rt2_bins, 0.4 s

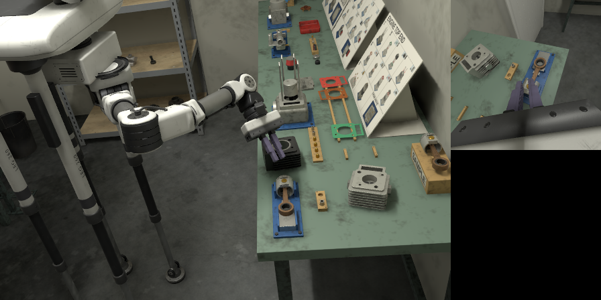R 747 -55 135, 51 -49 -70, -69 -72 0, 12. Base. Camera 1020 -1065 912, -32 75 -57, 95 29 -15

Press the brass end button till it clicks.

0 114 142 176 128 129 128 118 128 128 128
